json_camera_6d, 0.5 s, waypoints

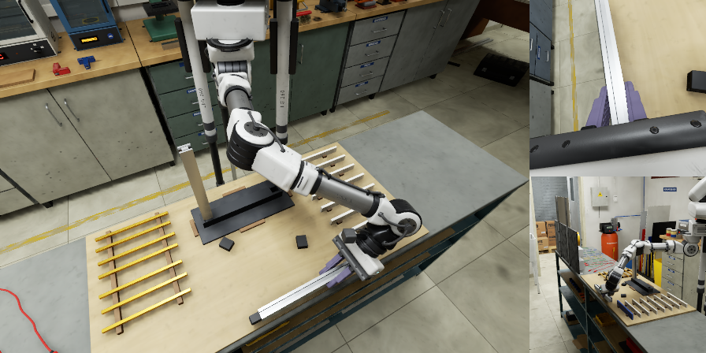R 157 248 642, -61 71 34, -45 -67 59, 22. Base. Camera 695, -2 -66 -75
{"arm": {"position": [0.157, 0.248, 0.642], "rotation": [-0.652, -0.209, -0.729, -0.446, -0.671, 0.592], "gripper": 0.022}, "base": [0.000, 0.000, 0.000]}

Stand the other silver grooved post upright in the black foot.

{"arm": {"position": [0.132, 0.179, 0.521], "rotation": [-0.813, 0.026, -0.581, -0.447, -0.667, 0.596], "gripper": 0.000}, "base": [0.000, 0.000, 0.000]}
